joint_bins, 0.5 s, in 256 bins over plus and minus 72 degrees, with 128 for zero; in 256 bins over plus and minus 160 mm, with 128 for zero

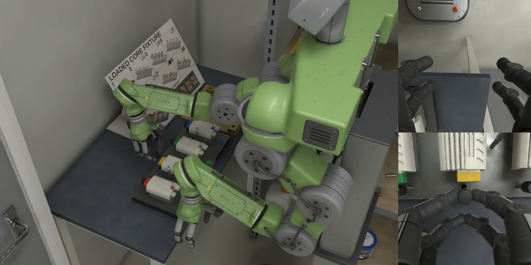R joints -18 38 7 53 126 146 51, 550 -29 81, -24 0 -97, 0 100 0, 12, tips 19 -13 146, 18 15 146, -18 5 146, -18 -5 145. L joints 0 -59 60 108 54 -141 -35, 276 198 102, -1 0 -100, 0 100 0, 80, tips 19 48 146, 18 -48 146, -18 -48 146, -18 48 147. Torso joints 823. Base. Camera -150 957 1355, 33 -63 -70, -89 -45 -2

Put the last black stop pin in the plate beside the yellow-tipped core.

128 127 128 129 128 128 128 0 128 128 128 128 128 128 128 128 128 128 128 128 128 128 128 128 128 128 128 162 128 128 128 128 128 128 128 128 128 128 128 128 128 128 128 128
